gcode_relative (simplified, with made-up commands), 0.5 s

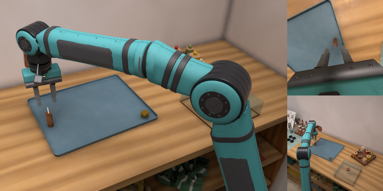R 495 645 122, 0 0 -100, -30 95 0, 38. Base. Camera -353 460 748, 80 -13 -59, -13 -99 4

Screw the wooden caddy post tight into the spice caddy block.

G91 G1 X0.9 Y1.2 Z-50.9
